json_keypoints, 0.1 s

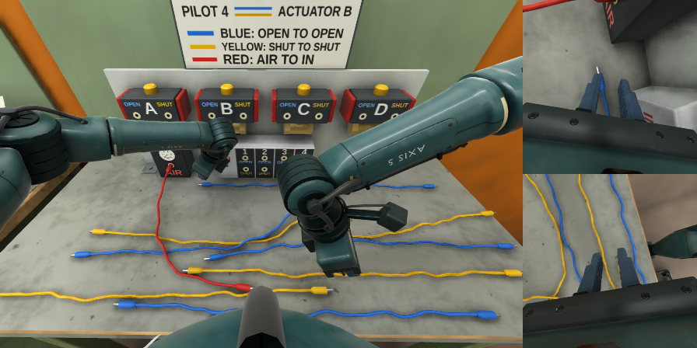R 289 -156 126, -5 -50 -87, -100 9 0, 23. L 597 170 65, 37 39 -84, 89 -42 19, 26. Base. Head 0 42. Camera 113 0 491, 74 0 -67, 0 -100 0
{"right": {"points": [294.1, -96.7, 229.5, 310.2, -158.4, 125.6, 266.9, -154.4, 125.6]}, "left": {"points": [552.8, 123.2, 166.0, 617.9, 160.4, 69.5, 576.7, 180.1, 60.5]}, "base": [0.0, 0.0, 0.000], "head": [0.001, 0.734]}

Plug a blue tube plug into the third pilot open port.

{"right": {"points": [294.2, -96.7, 229.5, 310.3, -158.4, 125.5, 267.0, -154.4, 125.5]}, "left": {"points": [552.3, 122.7, 148.0, 619.2, 159.5, 52.0, 573.5, 180.9, 42.0]}, "head": [0.002, 0.733]}
